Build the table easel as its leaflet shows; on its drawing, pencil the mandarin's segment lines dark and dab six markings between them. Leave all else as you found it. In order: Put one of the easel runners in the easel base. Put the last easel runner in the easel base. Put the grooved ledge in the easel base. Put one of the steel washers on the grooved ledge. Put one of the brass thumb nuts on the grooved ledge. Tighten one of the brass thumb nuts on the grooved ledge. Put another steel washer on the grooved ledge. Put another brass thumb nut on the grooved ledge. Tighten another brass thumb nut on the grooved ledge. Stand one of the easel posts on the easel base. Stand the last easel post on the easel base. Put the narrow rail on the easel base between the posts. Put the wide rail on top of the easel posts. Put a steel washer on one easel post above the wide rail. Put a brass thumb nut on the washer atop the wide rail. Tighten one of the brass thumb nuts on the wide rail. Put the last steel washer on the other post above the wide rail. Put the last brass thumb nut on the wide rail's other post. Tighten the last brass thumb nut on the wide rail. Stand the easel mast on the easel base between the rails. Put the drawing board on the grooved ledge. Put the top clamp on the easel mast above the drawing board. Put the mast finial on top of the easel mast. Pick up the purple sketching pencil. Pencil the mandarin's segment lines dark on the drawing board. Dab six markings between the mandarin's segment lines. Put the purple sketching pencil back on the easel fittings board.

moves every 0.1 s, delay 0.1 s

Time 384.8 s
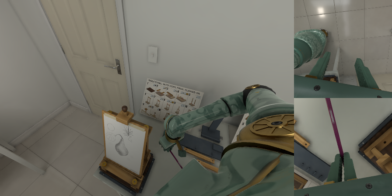C542 R528654318500600500412500452006e593568324 L372602239500600500429500571054e378550166 E465542

R476479458500517500500
R475479458499517500500
R473479460499516500500
R467479468500516500500
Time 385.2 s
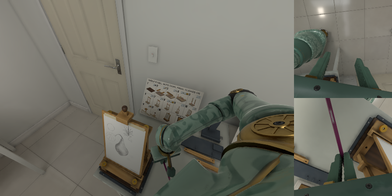C542 R517645300500600500403500474006e584575327 L372602239500600500429500571054e378550166 E465542

R461479477500517500500
R455480491499517500500
R455483502499515500500
R466489504499511500500e462485513
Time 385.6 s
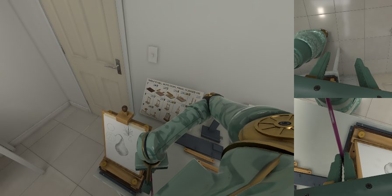C542 R502636290500600500400500498006e562581331 L372602239500600500429500571054e378550167 E465542

R480494503500506501500e472474515
R485495497499503501500e467453521
R488496498499503501500e455426523
R490496505499504500500e454415516
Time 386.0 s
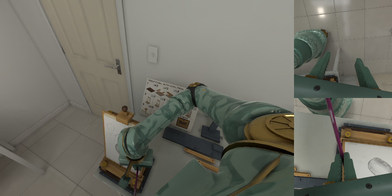C542 R490633291500600500400500509006e546570337 L372602239500600500429500571054e378550166 E465542

R491496508499504499500e461429504
R491496505499504499500e464443495
R491496501499503500500e459445486
R487495504500505500500e461450481
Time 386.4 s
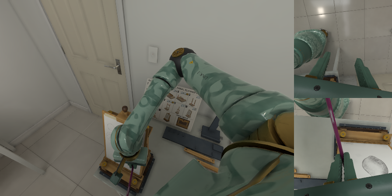C542 R486632293500600500401500515006e528541340 L372602239500600500429500571054e379550166 E465542

R473491510501509500500e478473488
R459487515500514500500e486491492
R454486518500516500500e488496494
R457486519500514500500e487497493
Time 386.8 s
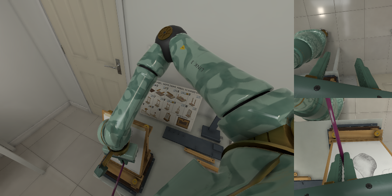C542 R476628297500600500404500528006e517527335 L372602239500600500429500571054e379550167 E465542

R475492518500510500500e495498497
R491496516500505501500e504500502
R500498511
hold
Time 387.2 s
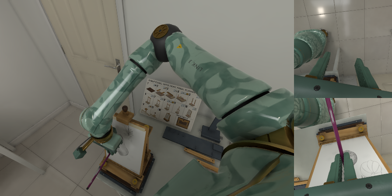C542 R464625305500600500409500542006e515526333 L372602239500600500429500571054e379550167 E465542

R501500501
hold
hold
hold
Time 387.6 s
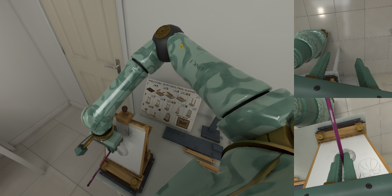C542 R464625306500600500409500542006e516527334 L372602239500600500429500571054e379550167 E465542

hold
R499501500
R491508504
R482517509
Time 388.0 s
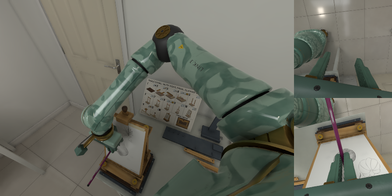C542 R463625306500600500409500542006e515527334 L372602239500600500429500571054e378550166 E465542

R478521512
R479520512
R487514511
R496508509
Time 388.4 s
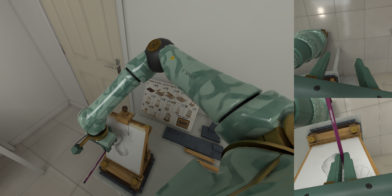C542 R455633311500600500409500542006e510535332 L372602239500600500429500571054e379550166 E465542

R501503508
R502501505500501500500
R501501502
hold
